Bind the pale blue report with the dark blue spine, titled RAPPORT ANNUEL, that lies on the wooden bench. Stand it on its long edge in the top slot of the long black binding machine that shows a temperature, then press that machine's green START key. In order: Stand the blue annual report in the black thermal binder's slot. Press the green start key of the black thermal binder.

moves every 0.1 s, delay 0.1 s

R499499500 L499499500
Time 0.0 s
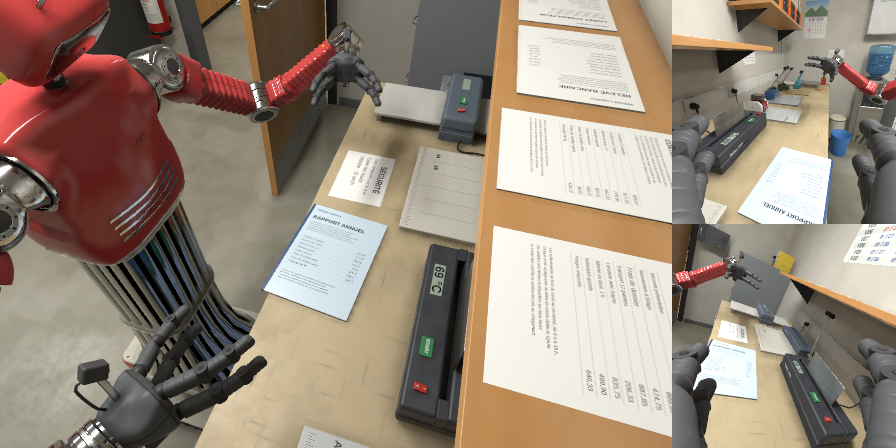C548 R462624309559506581575458449126t518426647i518574647m482574647r482426647e359662278 L506627460499507400400501501126t518574647i518426647m482426647r482574647e441672524

R502502503500500501500t500504500i500496500m500496500r500504500 L498501499t500496500i500504500m500504500r500496500
R507506508499501502500t500507500i500493500m500493500r500507500 L496504498501499500500t500493500i500508500m500508500r500492500
R515513516498502504500t500510500i500490500m500490500r500510500 L492511494503498500500t500490500i500510500m500510500r500490500
R523521523498503507500t500510500i500490500m500490500r500510500 L487518491504497501500t500490500i500510500m500510500r500490500
R529528528498503509500t500509500i500490500m500490500r500510500 L483525487505496501500t500491500i500510500m500510500r500490500
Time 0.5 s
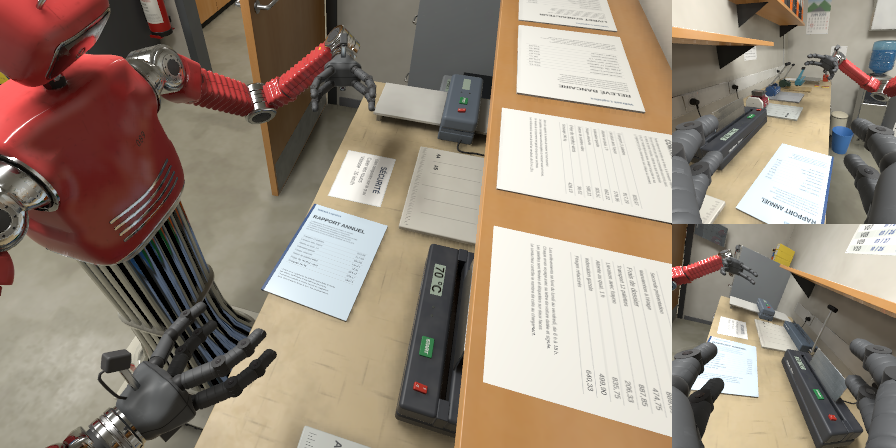C548 R468630315560512579576462448110t518437647i518563647m482563647r482437647e362662278 L503632458502510401400500498110t518563647i518437647m482437647r482563647e437674525

R530530530497503510500t500506500i500490500m500490500r500510500 L481529486506495501500t500493500i500511500m500511500r500489500
R531530531497504510500t500505500i500489500m500489500r500511500 L480530485506495501500t500495500i500511500m500511500r500489500
R530529530497504509500t500505500i500489500m500489500r500511500 L480529485506495501500t500495500i500511500m500511500r500489500
R531530530497504509500t500507500i500489500m500489500r500511500 L480530485506495501500t500494500i500511500m500511500r500489500
R532531531497504510500t500508500i500489500m500489500r500511500 L480531484506495501500t500493500i500511500m500511500r500489500
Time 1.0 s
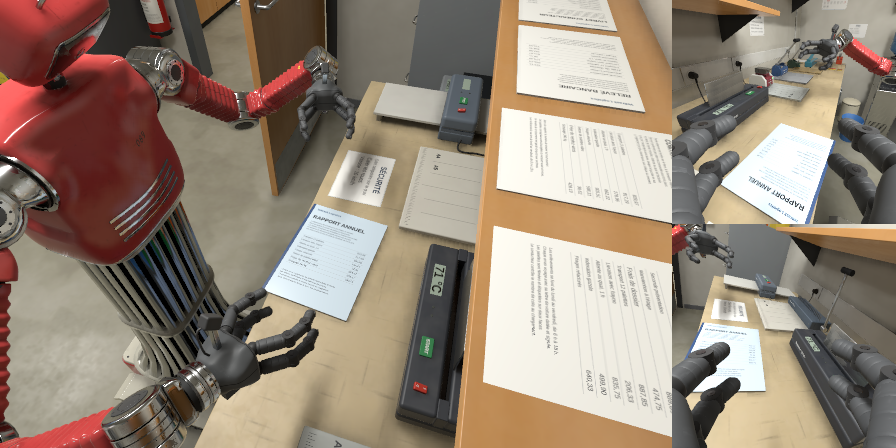C548 R485647331561526575579473446084t518447647i518547647m482547647r482453647e374663280 L493648450511521403401499488084t518553647i518453647m482453647r482547647e422682526

R531530531497504510500t500508500i500489500m500489500r500511500 L480530485506495501500t500492500i500512500m500512500r500488500
R531530531497504510500t500508500i500489500m500489500r500511500 L480530484506495501500t500491500i500512500m500512500r500488500
R532530531497504510500t500508500i500488500m500488500r500512500 L479531484506495502500t500491500i500512500m500512500r500488500
R533530531497504510500t500508500i500488500m500488500r500512500 L480531484506495502500t500491500i500512500m500512500r500488500
R533531531497504510500t500509500i500488500m500488500r500512500 L480531485507494501500t500491500i500511500m500511500r500489500
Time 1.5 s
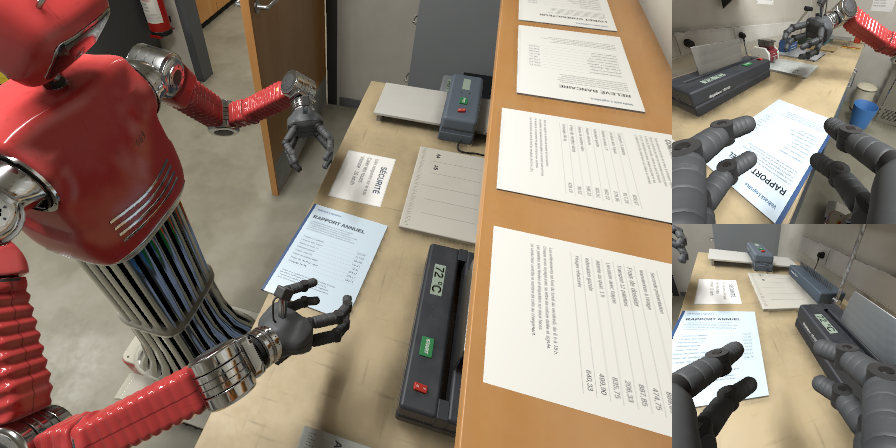C548 R501664348559541570580484442054t518460647i518530647m482530647r482470647e392666287 L484665441520532407402498479053t518540647i518470647m482470647r482530647e407687524

R532530531496504510500t500510500i500494500m500494500r500506500 L480530485507495501500t500490500i500506500m500506500r500494500
R531530531496504510500t500511500i500495500m500495500r500505500 L480530485506495501500t500490500i500504500m500504500r500496500
R532530531497504510500t500511500 L480531484506495501500t500489500
R532531531497504510500t500504499i500493498m500493498r500507498 L482530485506495501500t500496499i500506498m500506498r500494498
R531529529497504510500t500511496i500482493m500482493r500518493 L485527487505495501500t500489497i500518494m500518494r500482494
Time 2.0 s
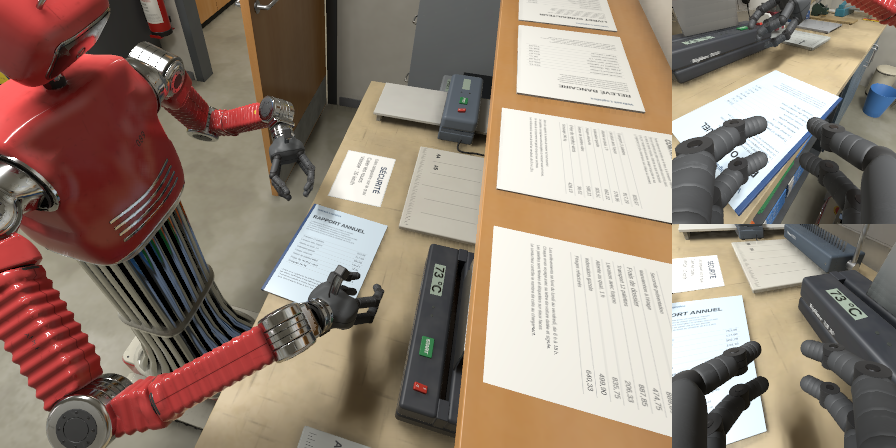C548 R518681364554555564578495438030t518475647i518521647m482521647r482479647e411668301 L474682433528543414405500469031t518525647i518478647m482478647r482522647e393690521

R525524525497503508500t500503500i500501500m500501500r500499500 L489521490504496501500t500497500i500499500m500499500r500501500e483506489
R517516518498503505500t500506499i500496499m500496499r500504499 L493514493503498501500t500494499i500504499m500504499r500496499
R509508509499502503500t500498502i500510503m500510503r500490503 L496507497t500502501i500491503m500491503r500509503
hold
hold
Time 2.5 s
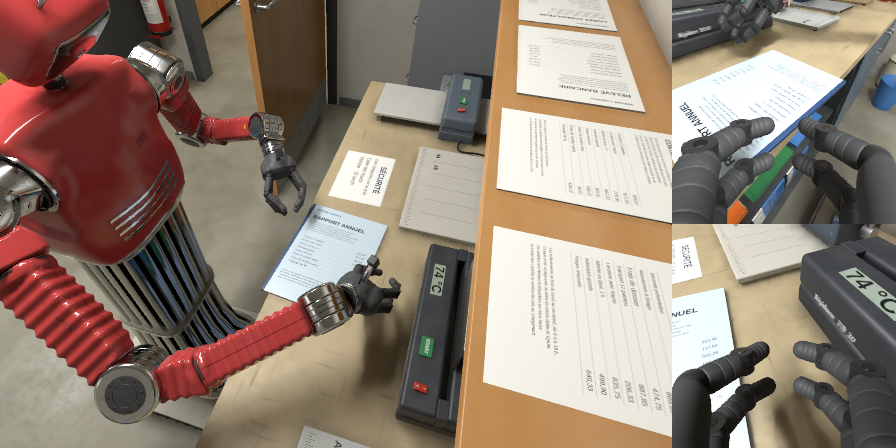C548 R526689372551562560576500435024t518479646i518519646m482519646r482481646e420667311 L471690430530547417406500466024t518521646i518481646m482481646r482519646e387692518

hold
hold
L500499500i500499500m500499500r500501500
hold
R499498500
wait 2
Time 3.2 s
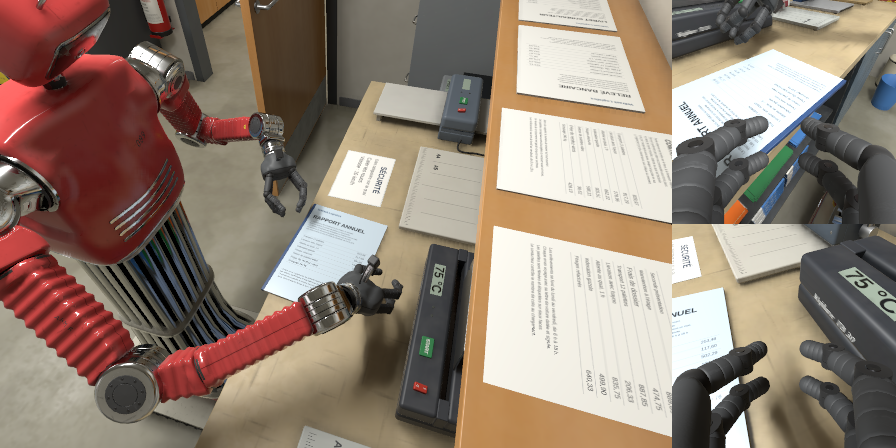C548 R526689372551562560576500435027t518478647i518522646m482522646r482478646e420667310 L471690430530547417406500466028t518522646i518478647m482478647r482522647e387692518

L499499500
R500503500 L499502500
R500508500 L498507500
R499513501 L498511500
R499515501 L497513500
R500513501 L497512500
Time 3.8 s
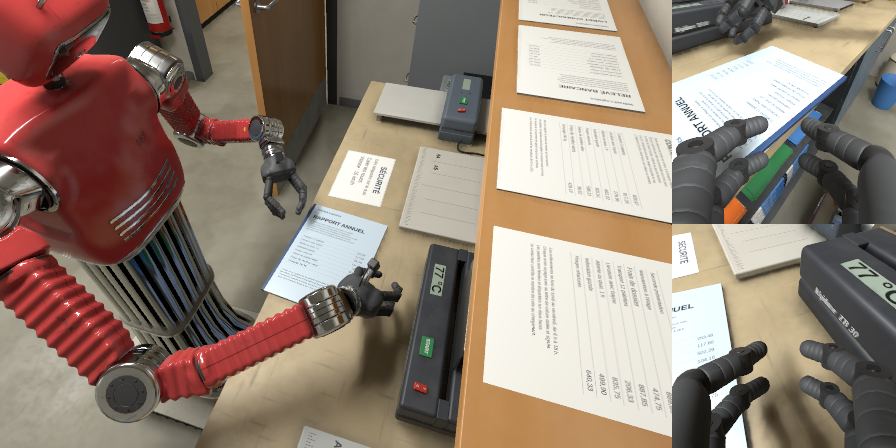C548 R526693372551562560576500435027t518478647i518522646m482522646r482478646e419669312 L470693430530547417406500466028t518522646i518478647m482478647r482522647e385692518

R499510501 L498509500
R494504503 L504504498
R486501503e490503492 L512500496501499500500
R475499498500499500500e482504483 L520499502502498501500
R466499491500498500500 L526499510503497501500
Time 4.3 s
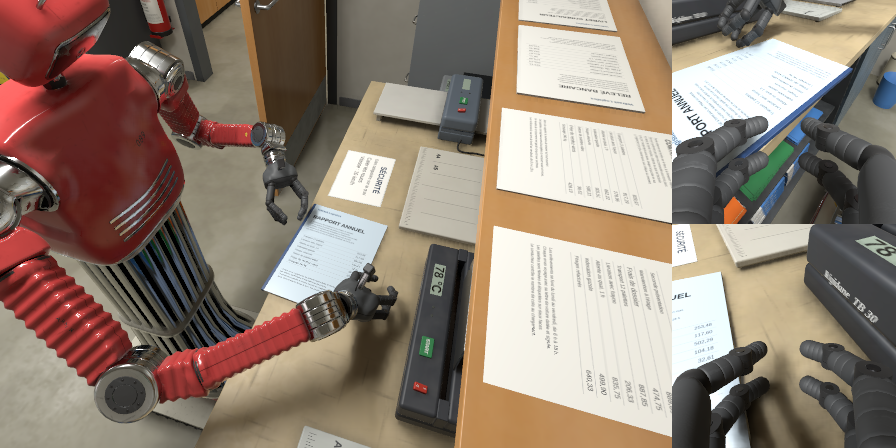C548 R522697373551561560576500435027t518478647i518522646m482522646r482478646e414671309 L473697429531547417406500465028t518522646i518478647m482479647r482522647e388693517

R460500491500497500500 L531499512504496501500
R459501495500497500500r500497501 L533498510505496502500m500497501e530502497
R459501499500497501500 L534499505505496502500m500496501
R461500503500497501500r500495502 L535499502504496501500
R462501507r500493502 L539500499504495501500m500496501r500487498
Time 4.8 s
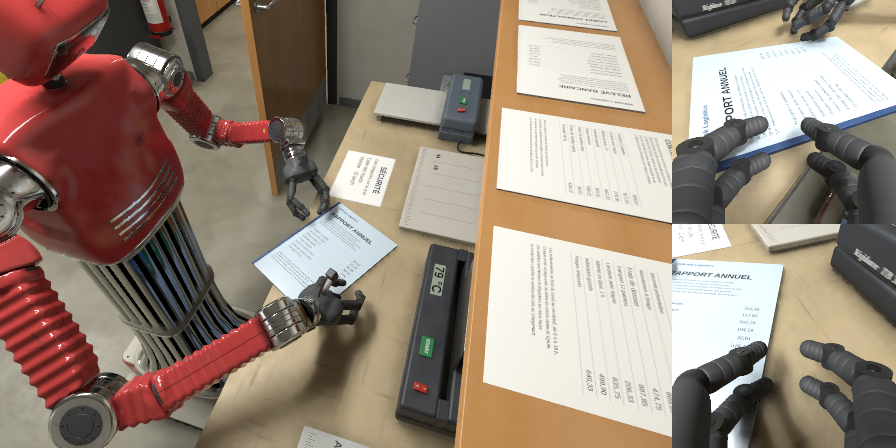C548 R502697370549562562579500438028t518478647i518522646m482522646r482482645e399674298 L489697435534555423409500459028t518522646i518478647m482480646r482529647e404693516

R465500511501497500500 L532500499504495502500m500496502
R465500515r500491503 L529499499504496501500r500498500e527501489
R467500518500497500500r500490503 L529499496503496501500m500501500
R470500520500495500500r500489503 L530500491502499501500r500502502
R472500522500493501500 L529500487502502501500r500505502
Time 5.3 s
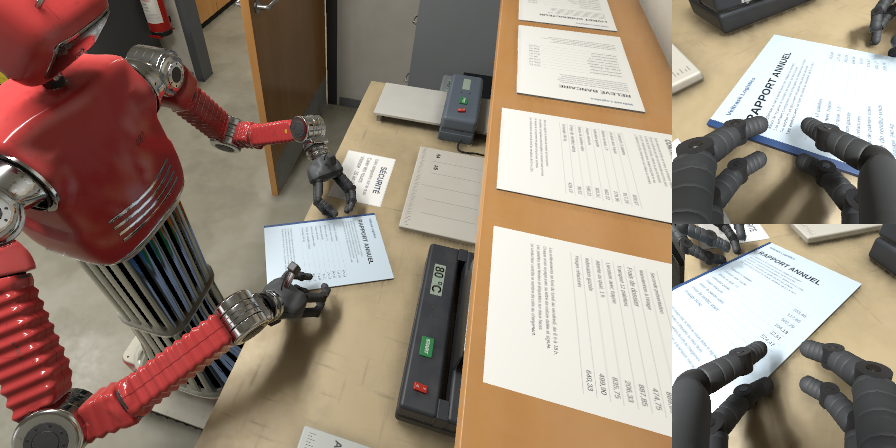C548 R484697375546562564581499442028t518478647i518522646m482522646r482482646e389676294 L507697434537561430412500453028t518522646i518478647m482477647r482517644e420693511

R475501524501492501500r500488503 L527500484501504500500r500507503
R477501524501492500500 L524500480500505500500r500509503e527498480
R477501524500491500500 L522500476499505500500m500499500r500509503
R477501521500491500500r500491502 L519500474499506500500r500509502
R477500521500491500500 L517500472500506500500r500509502
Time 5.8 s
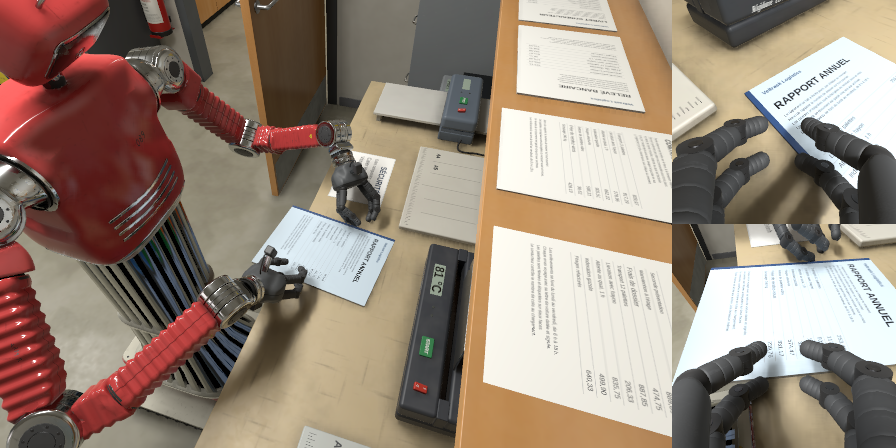C548 R471697386536562570589500454028t518478647i518522646m482522646r482475647e387677295 L520697425531562428408500460028t518522646i518478647m482479646r482519646e436690502

R478500521500492500500r500501500 L514500470500506500500r500509502
R481500524500491500500r500507499 L510500467500506500500r500509502
R484500524501491501500m500502502r500508498 L507500467499505500500r500509502e515499475
R488500521501493501500m500503502 L503500472499504500500e510501478
R491499515501495500500m500504502 L500499480499503500500
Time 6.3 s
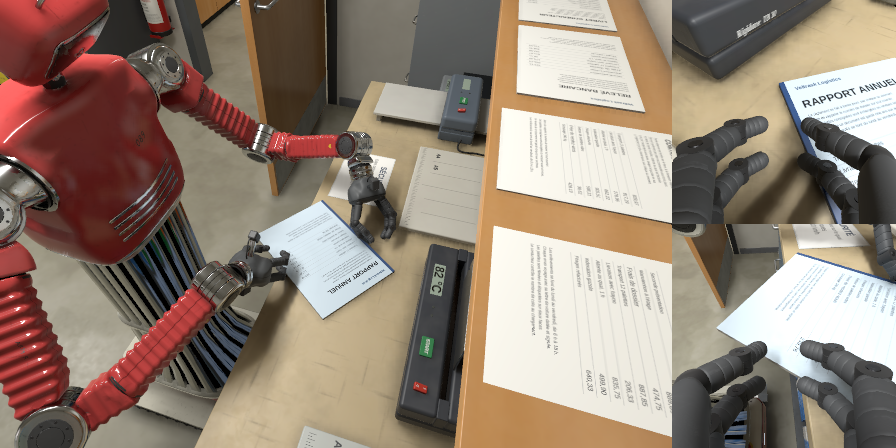C548 R460697397525562574595500468028t518478647i518522646m482519646r482477647e389680298 L527697410523562425405500470028t518522646i518478647m482478646r482521646e446688491

R494493509502497499500m500505502 L499492489498501501500
R497485502505499498500t500498500i500502500m500507502r500499500 L500483496496498503500
R498474495508500497500t500495500i500505500m500510501r500495500 L500468501494496507500r500504501
R498466487510501497500t500492500i500508500m500508500r500492500 L497458505491494510500r500496499e505496498
R504470474508504497500t500490500i500510500m500508499r500489500 L487466510489493512500r500494498
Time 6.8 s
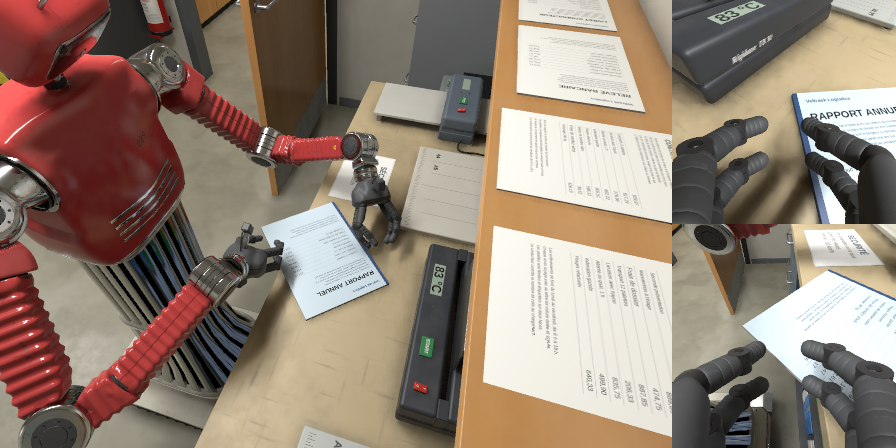C548 R458689399525554580595500470034t518475647i518525646m482527648r482475647e386678295 L528687406521558421406491468028t518522646i518478647m482478646r482528648e450686489

R510479463505506498500t500489500i500511500m500509499r500489500 L477480513488492513500
R514485457503507498500t500489500i500512500m500510499r500488500 L469492517488492514500r500497499
R515487455502508499500t500489500i500512500m500511500r500488500 L465498519488492514500e462520512
R515487455501508499500t500489500i500512500m500512500r500488500 L463501519488493513500e457521511
R515487455501508499500t500489500i500512500m500512500r500488500 L463501519487493513500e455519510
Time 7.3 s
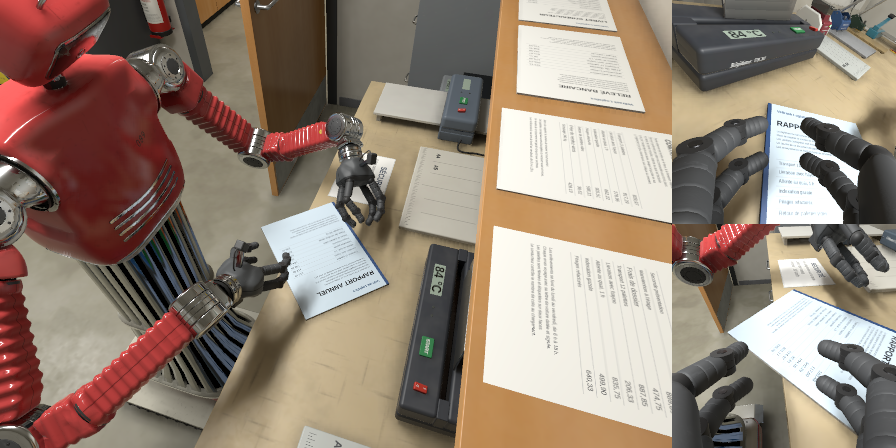C548 R465679378536548580591499459067t518458647i518541647m482541647r482458647e377670285 L514680414521545413417461460028t518522646i518478647m482478646r482523646e434694494

R516487455502508499500t500489500i500512500m500512500r500488500 L463501519487493514500e453516509
R515487456502508499500t500489500i500512500m500512500r500488500 L464501518488492514500e452514506
R515487454501508499500t500489500i500512500m500512500r500489500 L463501519488492514500e449512505
R514488456501508499500t500491500i500509500m500509500r500491500 L463501518488493513500e448510503
R516487455501508499500 L463501519488493513500e446507501
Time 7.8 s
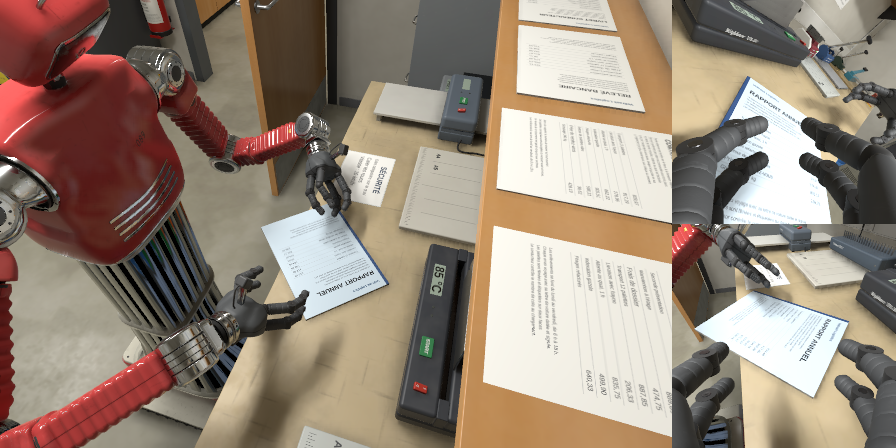C548 R474673354548545575584499446103t518440647i518559647m482560647r482441647e370663279 L495681424525530408436434461028t518522646i518478647m482478646r482522646e407701497

R515487456501508499500 L463500518488493513500e445504498
R515487455501508498500 L463500518488493513500
R515488456501508498500 L464501518488493513500
R515487455501508499500 L464501519488492514500
R516487455502508499500 L463501519487492514500
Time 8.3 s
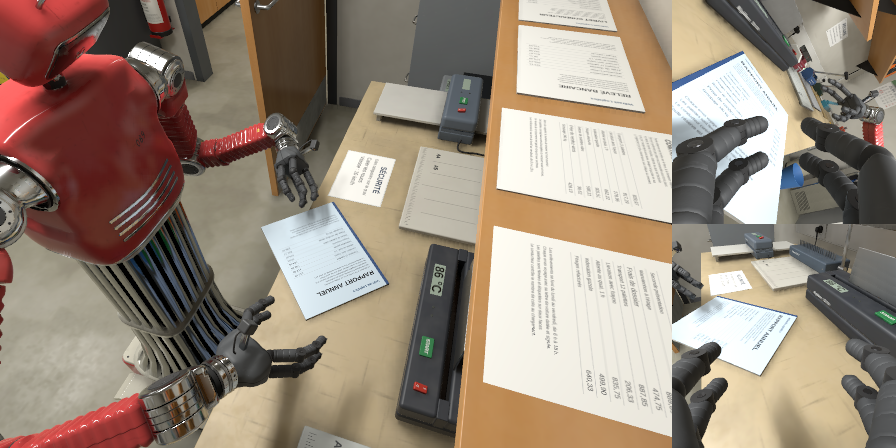C548 R483667330560542568576499435110t518437647i518563647m482563647r482437647e368658276 L475681434532516407459413471028t518522646i518478647m482478646r482522646e377701496

R515487456502508499500 L464502518487493513500
R515487456501508499500 L465505517488493513500e446483482
R516487456501509499500 L469512515488493513500
R516487455501509499500 L473522512488493513500
R515487457501508499500 L483536508489493512500
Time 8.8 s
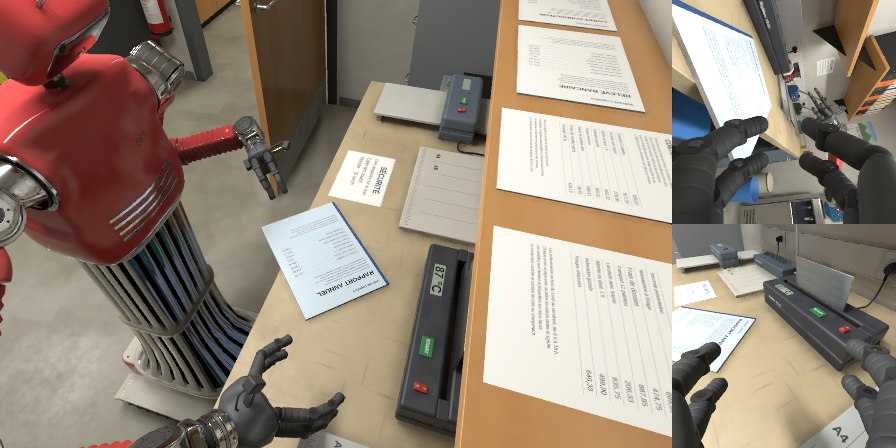C548 R491660306570539560565500424110t518437647i518563647m482563647r482437647e371656275 L458685442543505410485402488028t518522646i518478647m482478646r482522646e350692486

R514488460501507499500e509493498 L491545504491494511500
R511491470501506499500 L497539500494496507500
R507494481500504500500 L499525499496498504500
R503497491 L500512500
L500503500500500501500
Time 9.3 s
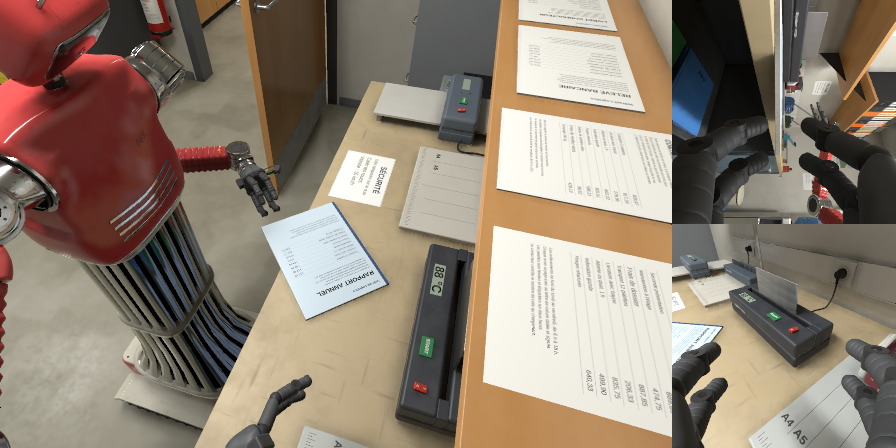C548 R497656290576538554558500418110t518437647i518563647m482563647r482437647e375653275 L454703444550499413499400500028t518522646i518478647m482478646r482522646e346690479

hold
hold
hold
hold
L500498501
hold
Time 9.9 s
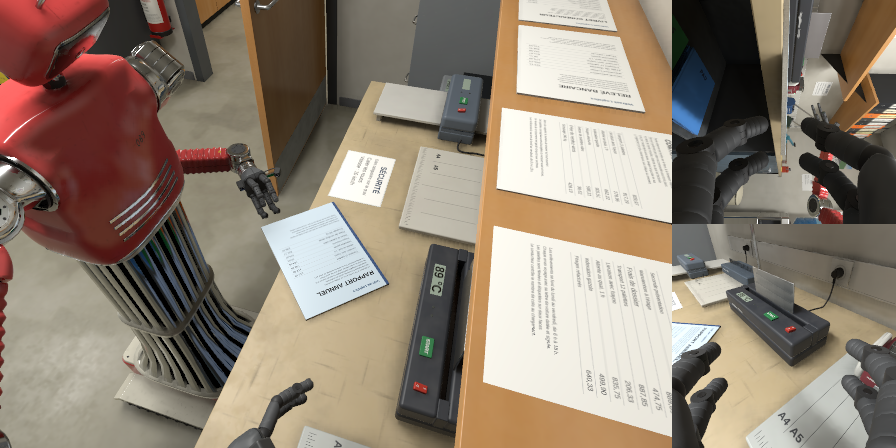C548 R498656290576538553558500418110t518437647i518563647m482563647r482437647e375653275 L454703444550500413500400500028t518522646i518478647m482478646r482522646e346690479

hold
hold
L499499492500497500500
L498499484500495500500
L498499474500493500500e487492482
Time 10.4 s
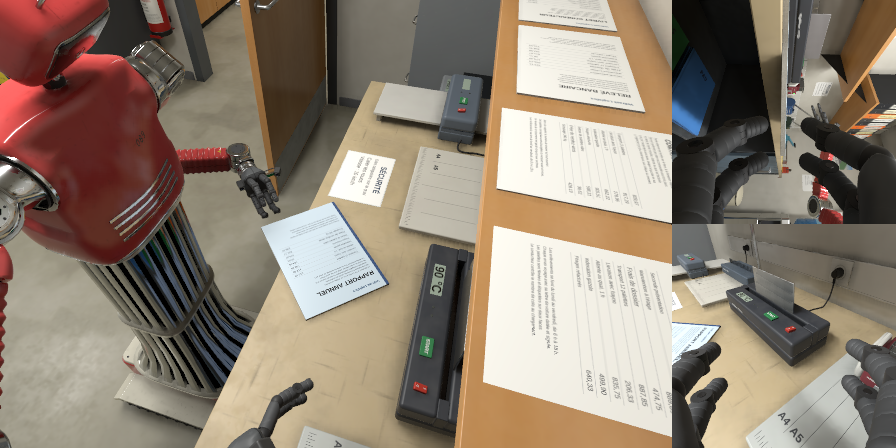C548 R498656290576538553558500418110t518437647i518563647m482563647r482437647e375653275 L454703442552500415500400500028t518522646i518478647m482478646r482522646e344689475

L501499469500493500500e487491492
L507499471500495500500e495496501
L512499475500497500500e505503500
L515499476e511509503
R500499500 L515499477e514510508
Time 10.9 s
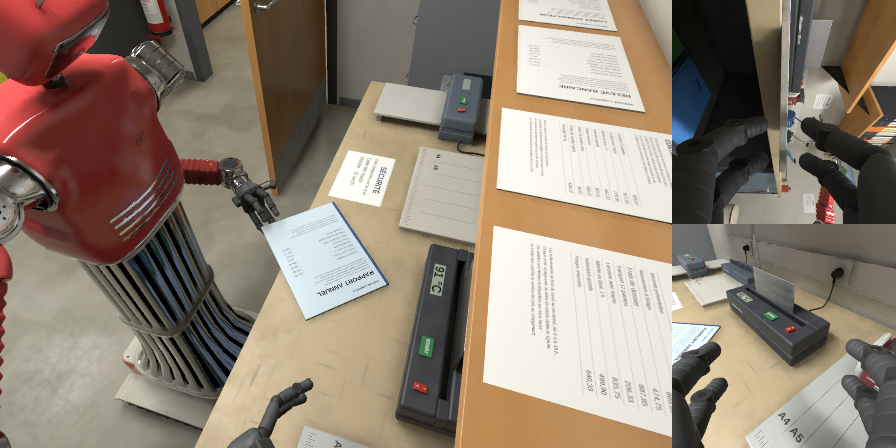C548 R497656290576538553558500418110t518437647i518563647m482563647r482437647e375653275 L458703428559500420500400500028t518522646i518478647m482478646r482522646e343689474

L514499481e514510505
L510499486
L506498491
hold
hold
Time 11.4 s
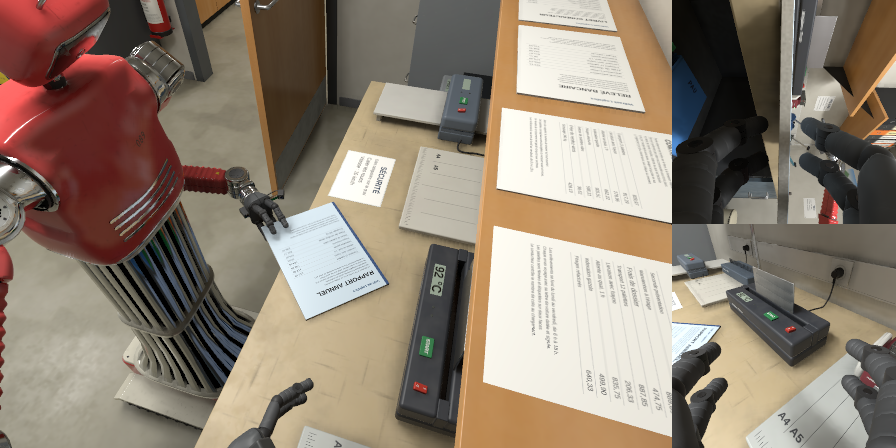C548 R498656289576538553558500418110t518437647i518563647m482563647r482437647e375653275 L464703420559500420500400500028t518522646i518478647m482478646r482522646e348692474

Lt500499500i500502500m500501500r500499500
Lt500496500i500505500m500504500r500496500
Li500505500
Lt500496500i500505500m500504500r500496500
Lt500496500i500505500m500504500r500496500
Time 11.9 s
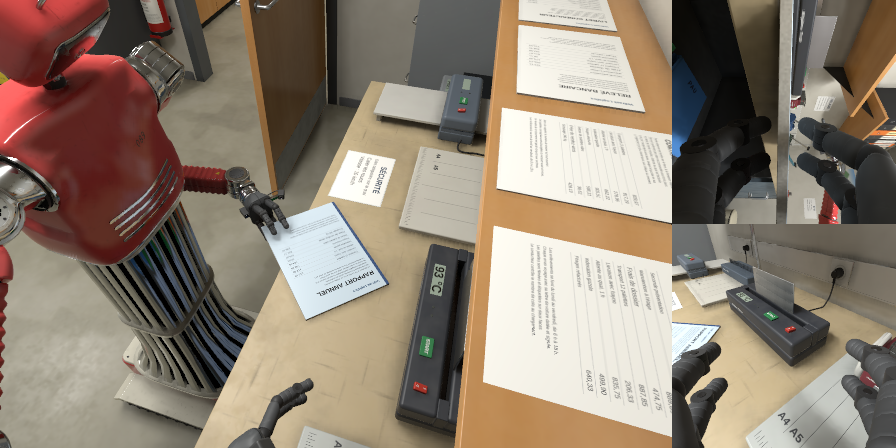C548 R498656290576538553558500418110t518437647i518563647m482563647r482437647e375653275 L464703420559500420500400500020t518518646i518482647m482481646r482519646e348692474

Lt500496500i500505500m500504500r500496500
Lt500496500i500505500m500504500r500496500
Lt500496500i500505500m500505500r500496500
Lt500496500i500505500r500496500
Lt500496500i500503500m500505500r500496500
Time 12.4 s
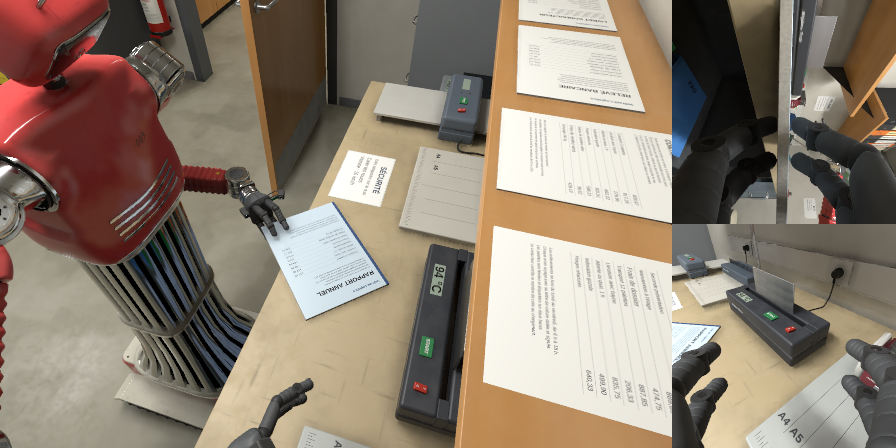C548 R498656290576538553558500418110t518437647i518563647m482563647r482437647e375653275 L464703420559500420500400500008t518512646i518488647m482487646r482514646e348692474

Lt500496500i500500499m500505500r500495500
Lt500496500i500500499m500505500r500495500
Lt500501500m500500499r500495500
Lt500496498i500508497m500508496r500494497
Lt500486492i500523489m500523488r500480489
Lt500477487i500534480m500535479r500468479
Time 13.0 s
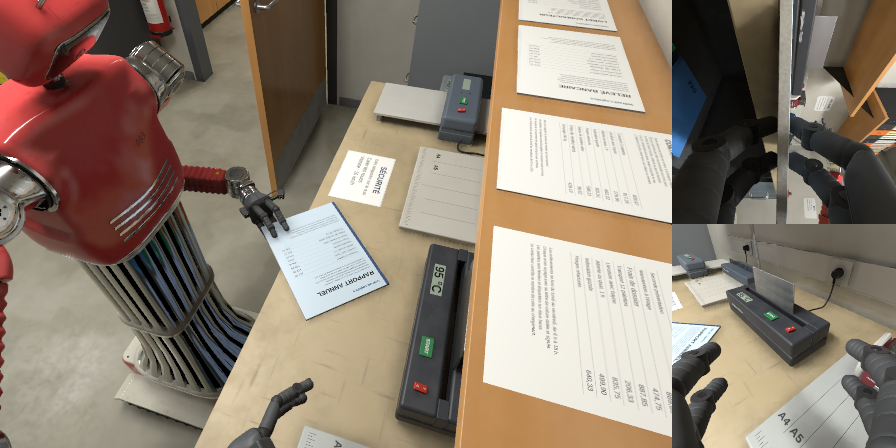C548 R498656290576538553558500418110t518437647i518563647m482563647r482437647e375653275 L464703420559500420500400500003t518509646i518489646m482490647r482509647e348692474

L500498500t500475485i500536476m500537476r500465476
L501491501499501502500i500535477
L503481501499502505500r500466477
L506471501499503508500t500476486
L508463502499504510500
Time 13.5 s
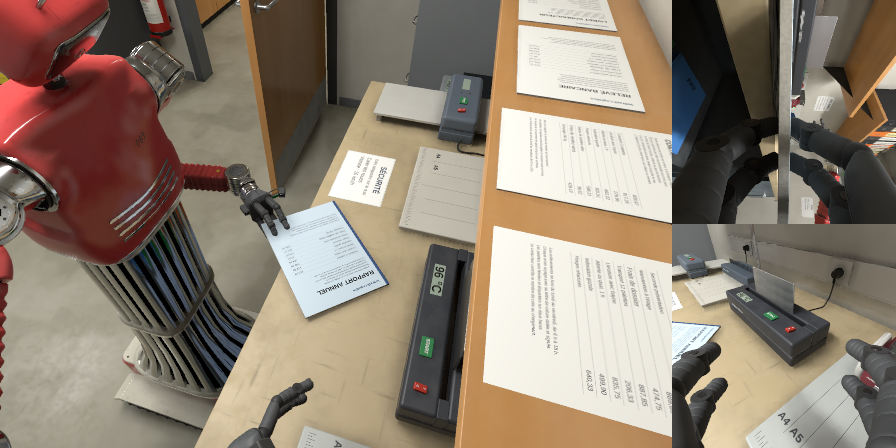C548 R498656290576538553558500418110t518437647i518563647m482563647r482437647e375653275 L465698420558502419505400501000t518507645i518491646m482491646r482508646e350693478

L513460503498504512500e527513513
L518458504497505513500e540518511
L526458506497506515500e558522513
L531459508497507517500e573521516
L532458508497507518500
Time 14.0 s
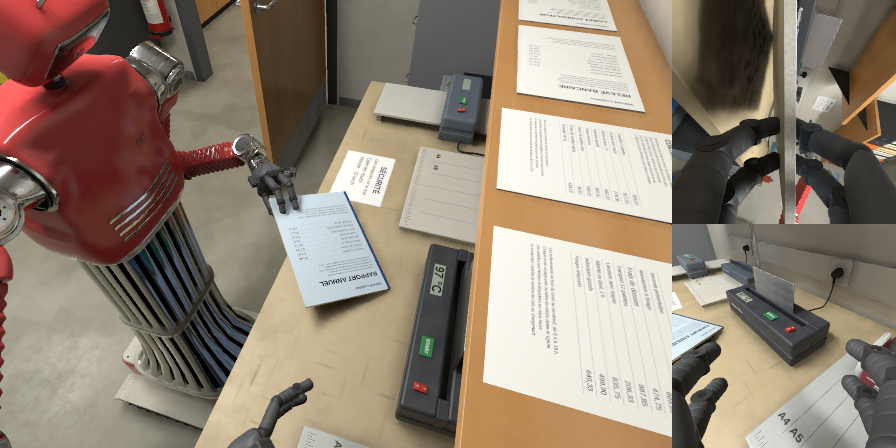C548 R498656289576538553557500418110t518437647i518563647m482563647r482437647e375653275 L474678422549512414529404502000t518508646i518491646m482492646r482508646e375702486

L531457506497507518500
L530460502497507517500
L530461498496507518500
L530465493496506518500m500534478r500465476
L531467488496506518500e569482494
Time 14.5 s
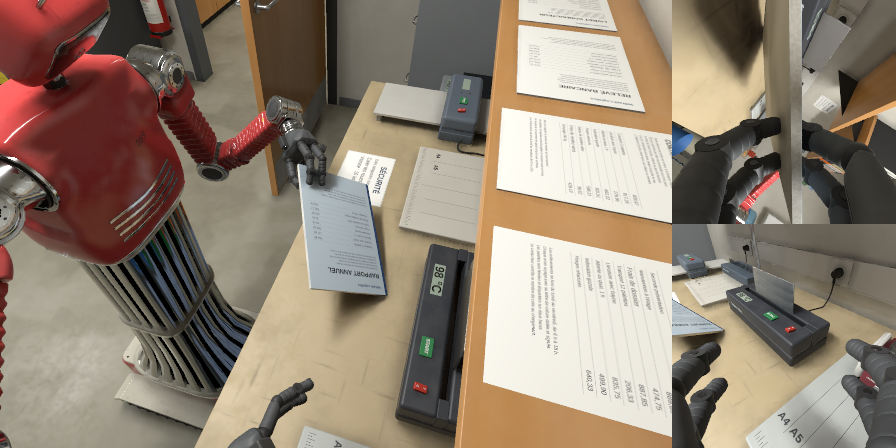C548 R498656290576538553557500418110t518437647i518563647m482563647r482437647e375653275 L490658423531521408559419501000t519508646i518492645m482492646r482509646e418701493

L531471483497507517500t500475485i500533479r500464475e562480487
L531472478497507517500e558477483
L531475474496507517500e552476479
L530477472496506517500e545475476
L530478470497506518500e541473473
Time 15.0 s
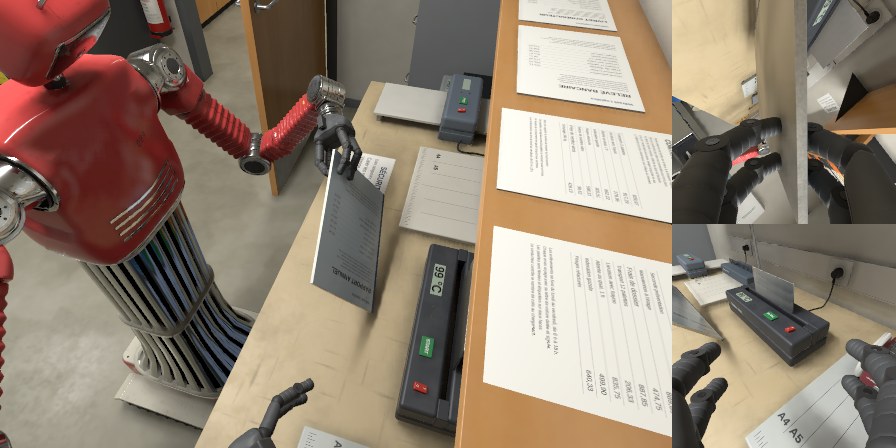C548 R498656290576538553557500418110t518437647i518563647m482563647r482437647e375653275 L507645412512524404582442495000t519508646i518492645m482492645r482509647e448688484

L531478469497506518500e539471472
L531479469496506517500e535470471
L531480469496506517500e531468470
L534482469497506517500e530464470
L536486469497505517500e527461471
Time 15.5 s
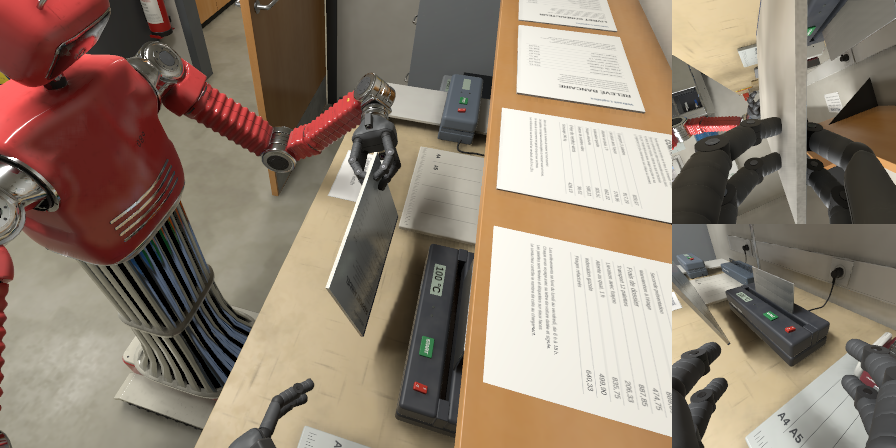C548 R498656290576538553557500418110t518437647i518563647m482563647r482437647e375653275 L523635396492520402595471486000t519508646i518492645m482492645r482509647e467670469

L534490472497505515500i500532480e523461474
L531493476497504512500e519462477
L528495479498503510500
L523495483498502509500
L516496488498501507500
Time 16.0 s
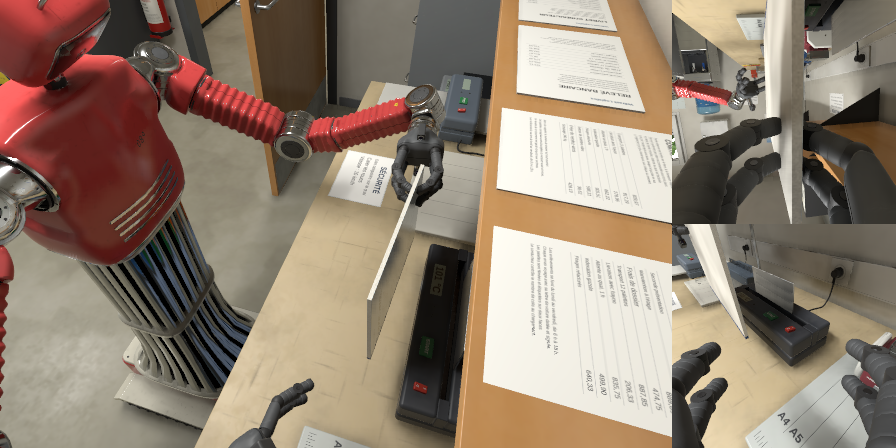C548 R498656289576538553557500418110t518437647i518563647m482563647r482437647e375653275 L540631382479514403597494478000t519508646i518492645m482492646r482509647e478648457

L508498493
L502498498
hold
hold
L499498501499500501500
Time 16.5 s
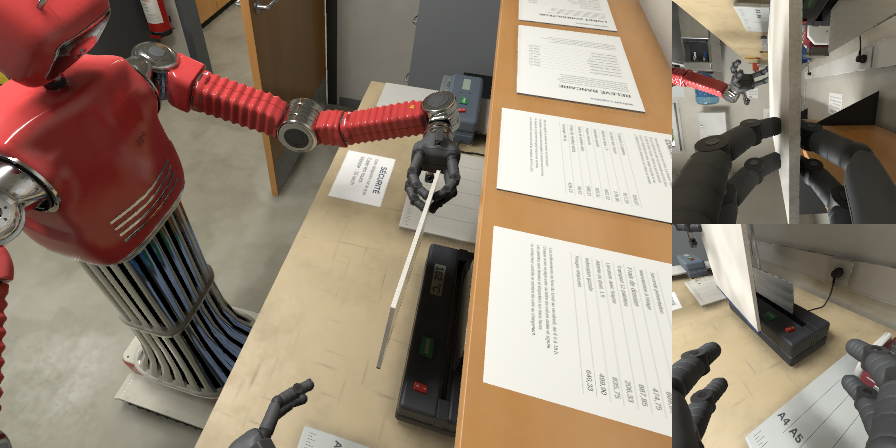C548 R498656290576538553558500418110t518437647i518563647m482563647r482437647e375653275 L543631380478513403597498477000t519508646i518492645m482492646r482509646e479644456

L500498500498499501500
R499498502500501499500 L505498499498497500500i500532481r500463474
R500499504 L511498497498495499500
R502499508500501500500 L519498494498492498500
R504500511500502500500 L524499492498490497500
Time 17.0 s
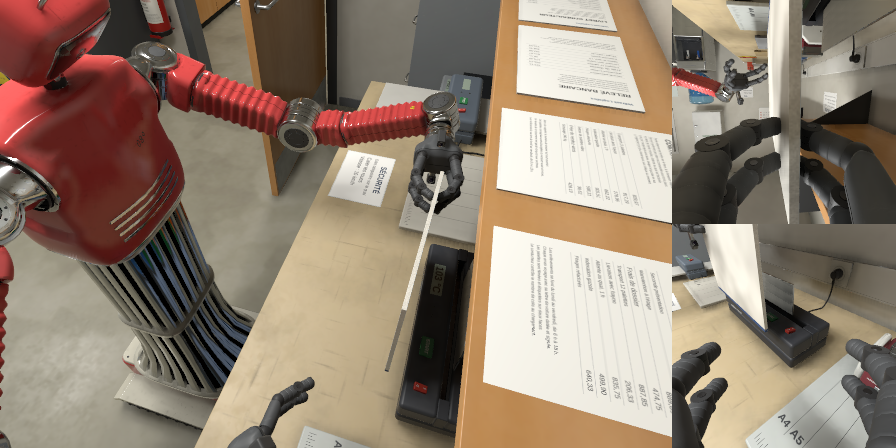C548 R498656291576537553557500418110t518437647i518563647m482563647r482437647e375654275 L547631379483511402598497482000t519508646i518492645m482492646r482509646e480642455

R506501515500503500500 L525499492498488497500
R507501519500504500500 L525499492498487498500
R507501520500504500500 L521501493498488498500
R507501520500504499500 L518501494498489498500
R506501517500503499500 L515504494498489499500
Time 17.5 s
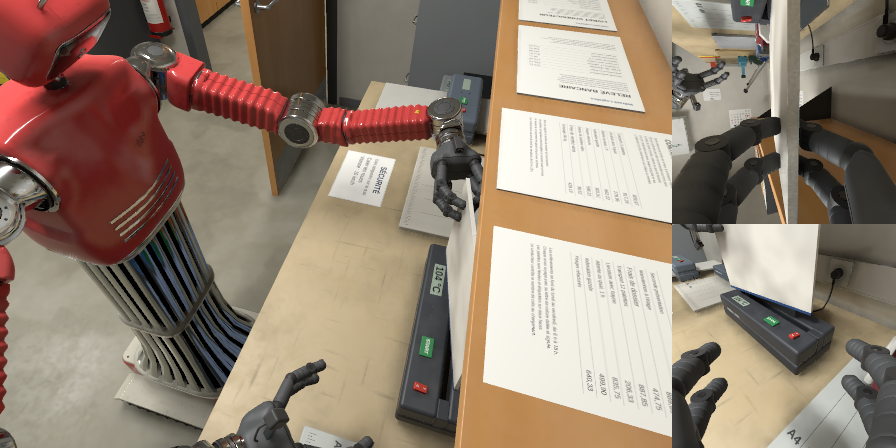C548 R502658299579538548552500414110t518437647i518563647m482563647r482437647e376655276 L561632375503510401600493503000t519508646i518492645m482492646r482509647e480640453

R505500514500503500500 L515503494498489499500
R503499509 L513503495498490498500
R501499506500501500500 L510501497498492498500t500473484i500532482m500532480
L506501499498494499500
R500499501
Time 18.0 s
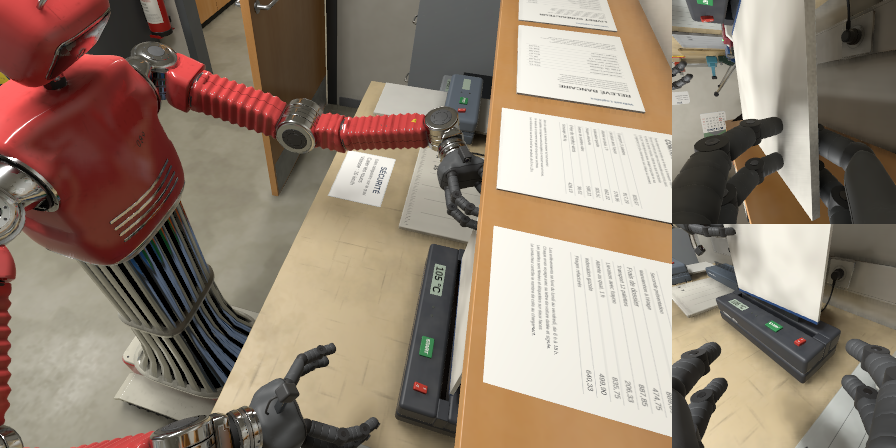C548 R504658305581538545548500412110t518437647i518563647m482563647r482437647e377656276 L567634372517509402598492516002t519510647i518491645m482493645r482511648e479642452

Lt499472482i500531482r500461471
hold
L502498499499497498500
R499498500 L502501500500497498500
L502506501502496497500
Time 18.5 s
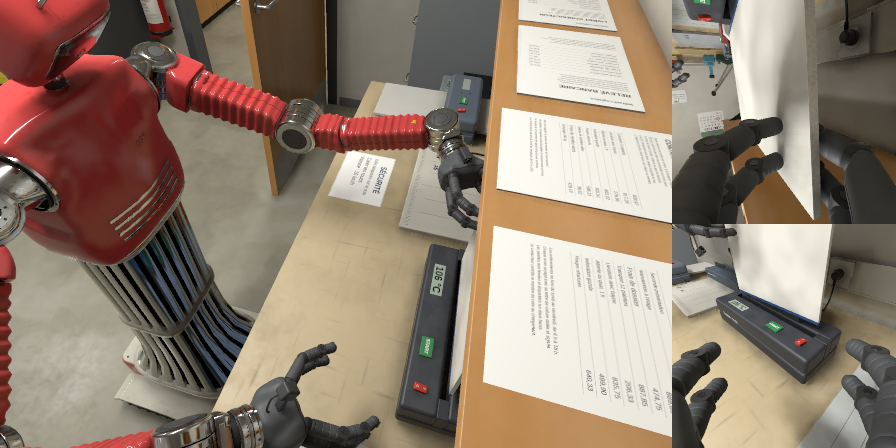C548 R504658305581537545548500413110t518437647i518563647m482563647r482437647e377656276 L567635372517509402598492516002t518510647i518491645m482493645r482511648e479641452

L503511501
L503512501
L502513501i500531483m500531481r500460470
L501515500500497499500
L501516500
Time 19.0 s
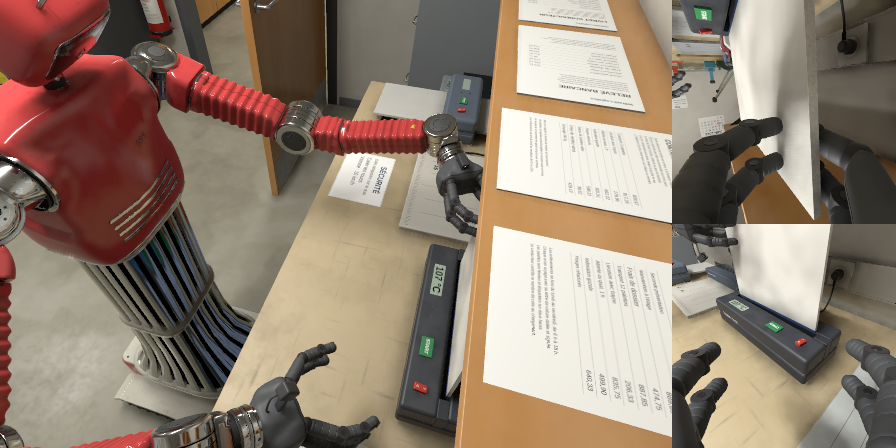C548 R504658304581537545548500413110t518437647i518563647m482563647r482437647e377656276 L567641373517510402598491516002t518510647i518491645m482493645r482511648e478644452

L501515500500497500500
L501514500
L502511500
L502509500500496500500
L502507500
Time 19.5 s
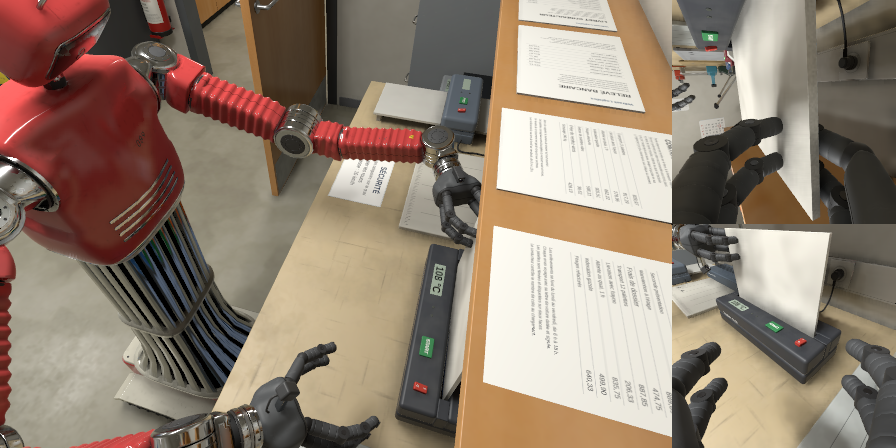C548 R504658304581537545548500413110t518437647i518563647m482563647r482437647e377656276 L567649373517511402598492516002t518510647i518491645m482493645r482510648e478646452

Lt500472482i500530484r500460469
hold
hold
R500499501 L502499500501498499500t500485492i500516493m500517492r500477487
R502499502 L502498500t499500500i500501500m500501500r500499500
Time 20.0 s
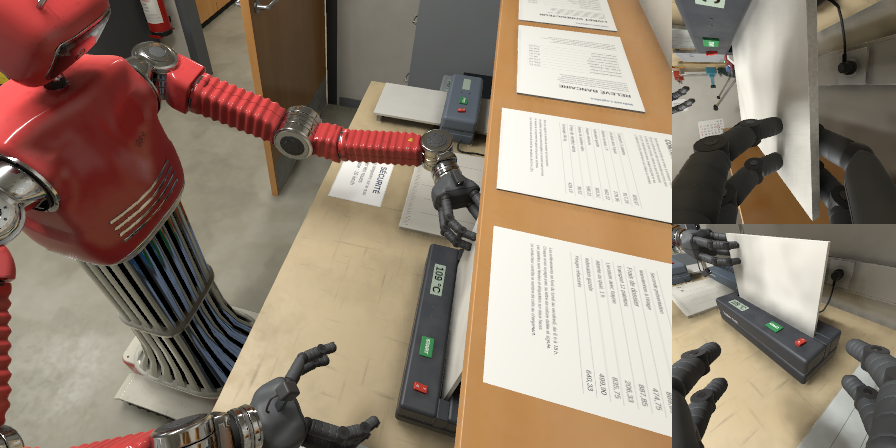C548 R504658304581537545548500413110t518437647i518563647m482563647r482437647e377656276 L567650373517512402598493516002t519510647i518491645m482492645r482510648e478646452

R504499503499500501500 Lt500501500i500499500m500499500r500501500
R504499505
R506500507499500502500 L500498501t500500499i500499500m500499500r500500499
R508501508499501502500 Li500499500m500499500r500500499
R511501509499501502500 L499498500t500504499i500495500m500496500r500504499
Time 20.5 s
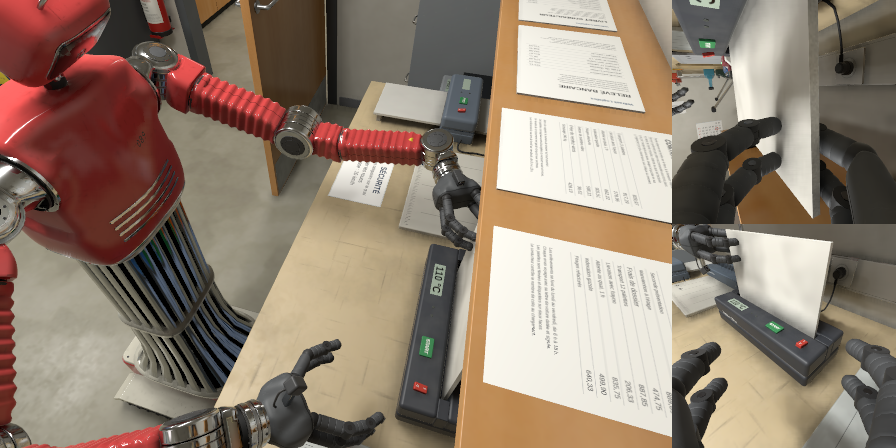C548 R507659307580540544548500413110t518437647i518563647m482563647r482437647e381656277 L568650373519512403598492518007t518513647i518490645m482490646r482513648e478647452

R512502511499500503500 Lt500508499i500489500m500490500r500510498
R513501512498500503500 Lt500511499i500485501m500486500r500511499
R514501512498500503500 L499499501t500510500i500486501m500487500r500511499
R514502513498501503500 L500498507500499500500t500510500i500488501m500488500r500510500
R514502513498501503500e518496505 L503496514500498500500t500510501i500489501m500489501r500510500e497507504
